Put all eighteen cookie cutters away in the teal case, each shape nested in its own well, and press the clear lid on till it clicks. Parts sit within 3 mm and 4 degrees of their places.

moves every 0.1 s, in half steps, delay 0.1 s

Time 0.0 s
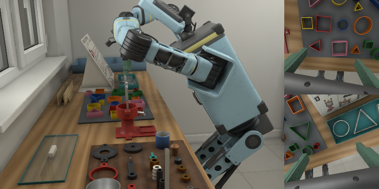C516 R474564695500600499508501600110e542506732 L480570594500600500506500600110e492529520

hold
R502506496500502500500
R505516489500504500500e495506504
R510530480502512501500e489514508
R513546471500522500500e487512504
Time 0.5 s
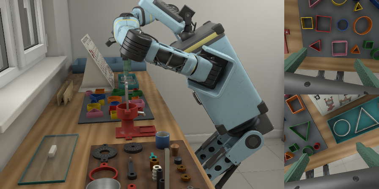C516 R475568692500600500512500599110e541507733 L480570594500600500506500600110e492529520

R517558462500530500500e482512500
R520564456500534500460e478516500
R519566454500534500460e473520500
R519568454500534500460e468520497
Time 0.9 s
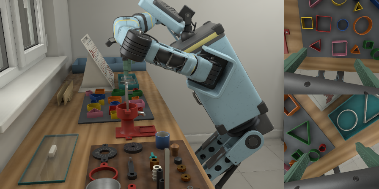C516 R479581683500600501536499593093e536510732 L480570594500600500506500600110e492530520

R522568453500536500460e464520495
R522566453497536501463e462528496
R520566456497532501500e459536497
R519564458500530500500e455540495
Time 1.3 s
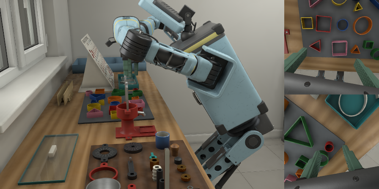C516 R484598672500600501561499579042e527516731 L480570594500600500506500600110e492529520

R514550469500520500500e463538497
R507536481497510501500e477532502
R504522493e489518503
Re496508500
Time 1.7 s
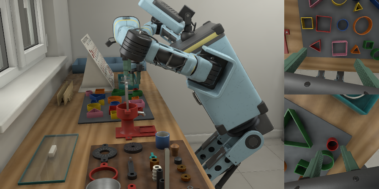C516 R486605668500600500566500575042e521522731 L480570594500600500506500600110e492529520

hold
hold
R500500500
R498508504
R498518508
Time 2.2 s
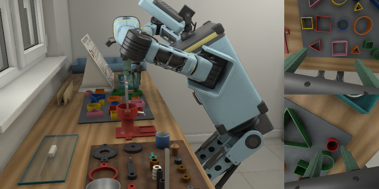C516 R486605668500600500566500575042e521523731 L480570594500600500506500600110e492529520

R498524508
R498526504
R499524502
R500520500
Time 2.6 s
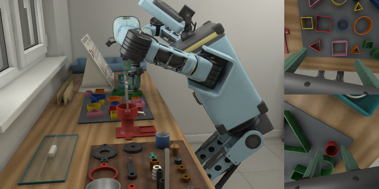C516 R485610670500600500566500575042e520525731 L480570594500600500506500600110e492529520

hold
R500504500
hold
hold
R500500500500500500485
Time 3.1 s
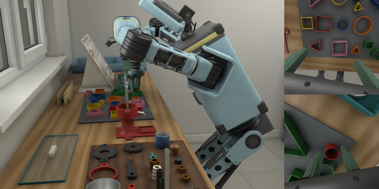C516 R485612670500600500566500575042e519525731 L480570594500600500506500600110e492529520

R500498500
R502486501
R502472501
R499452502
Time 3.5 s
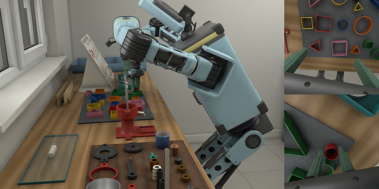C516 R486609670500600500566500575030e521524731 L480570594500600500506500600110e492529520

R496440507502502501495
R492456520503510499500e522492514
R489478535501518498500
R485494546500528500500
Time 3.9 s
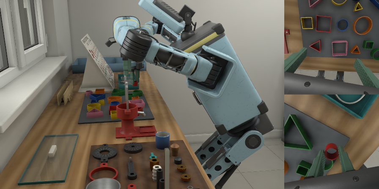C516 R484600673500600501570500571030e526522734 L480570594500600500506500600110e492530520

R482498553500534500500
R480500557500536500500
R480500557500538500500
R480500557500538500500
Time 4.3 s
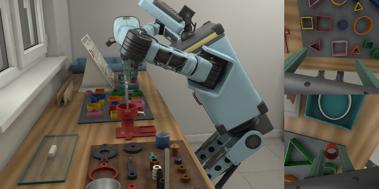C516 R480600686500600500588500548030e531524740 L480570594500600500506500600110e492529520

R479500559502538501500
R479500559502536501500
R481500555500536500500
R482502552500532500500e512516515
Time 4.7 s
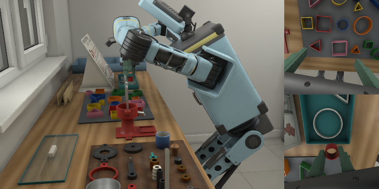C516 R476600699500600500598500522030e535526743 L480570594500600500506500600110e492529520

R484506544502524501500
R490518529502512501500
R495524513500504500500
R497516505
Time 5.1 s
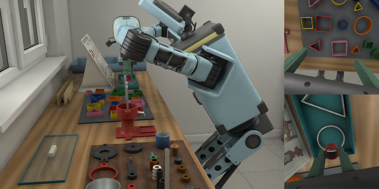C516 R473603705500600500599500511030e536529745 L480570594500600500506500600110e492529520

hold
hold
hold
R501508503
R501518507
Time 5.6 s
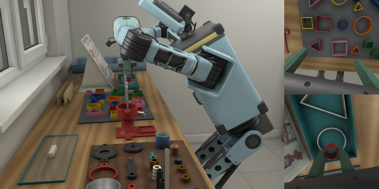C516 R473604706500600500599500511030e536530745 L480570594500600500506500600110e492529520

R501528507
R501532507
R500528504
R501522503
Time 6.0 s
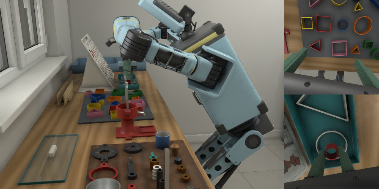C516 R473610707500600500599500511030e535532746 L480570594500600500506500600110e492529520

R500516500
R500512500
R500508500
hold
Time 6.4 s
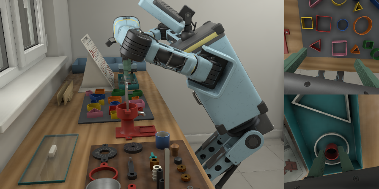C516 R473613707500600500599500511030e535533746 L480570594500600500506500600110e492529520

hold
R500500500500500500510
R500498500500500500508
R500490500
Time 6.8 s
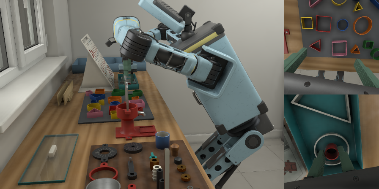C516 R473613707500600500599500511038e535533746 L480570594500600500506500600110e492529520

R500476500
R504460506
R509454514500500500510
R523468534
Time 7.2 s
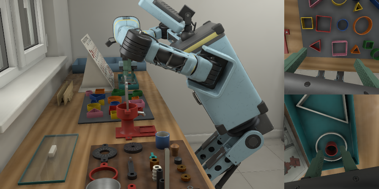C516 R474606709500600500599500511045e538531747 L480570594500600500506500600110e492529520

R539488556500502500500
R550498573500504500500e578550545
R555500582500504500500
R556500587
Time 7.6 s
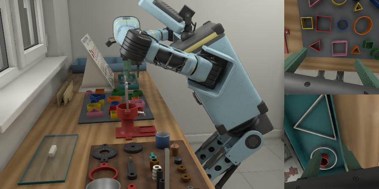C516 R484604724500600500600500508048e554540755 L480570594500600500506500600110e492529520

R555500585502502501500
R552500578503504499500
R546500568
R534500551501502498500
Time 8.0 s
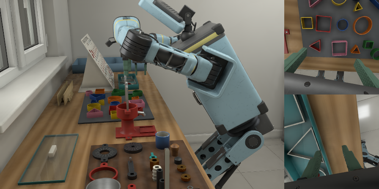C516 R496604740499600500600501507048e570558760 L480570594500600500506500600110e492529520

R522500532
R511500514
hold
hold
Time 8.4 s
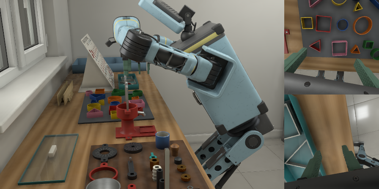C516 R499604744500600500600500507048e573564760 L480570594500600500506500600110e492529520

hold
B498500505
B496501514
B493501524
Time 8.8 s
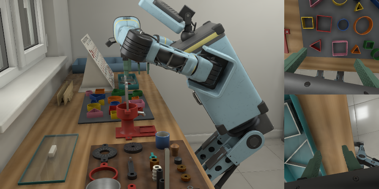C516 R496605742500600500600500509048e571563759 L481570591500600500503500600110e495529518

B489502534
B486502543
B484502551
B482502558
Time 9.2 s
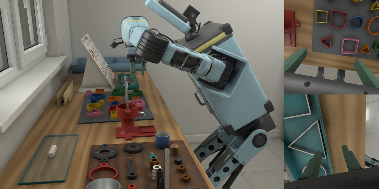C516 R487604729500600500598500521048e558563755 L490570577500600500492500600110e513529506

B479503565
B477503571
B476503575
B476502578
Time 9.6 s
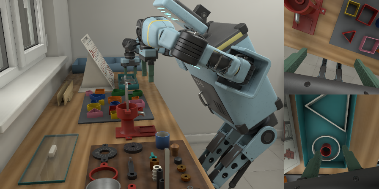C516 R474604704500600500591500541048e538563744 L509570556500600500471500596110e547529491

B475502580
B475502580
B475503579
B476503576
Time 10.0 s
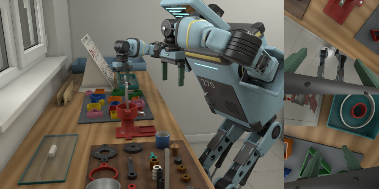C516 R466604673500600500579500562048e519563728 L535570538500600500449500586110e588529484

B477503574
B478502569
B480502563
B483502556
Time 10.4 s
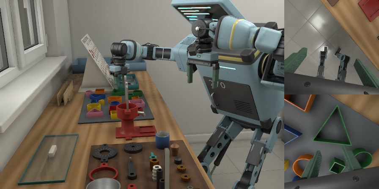C516 R466604645500600500564500577048e505563709 L562570528500600500432500573110e624529486

B485502549
B488502540
B490502531
B493501521
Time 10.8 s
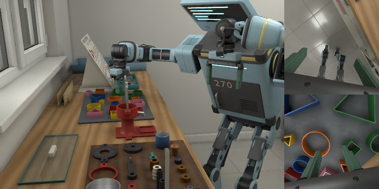C516 R468604628500600500554500584048e499563697 L578570524500600500423500564110e646529491

B497500511
hold
hold
hold
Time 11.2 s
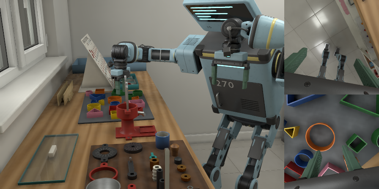C516 R468604626500600500552500585048e498563695 L580570524500600500422500562110e648529492

hold
R491498509
R477498519
R454496537500502500500
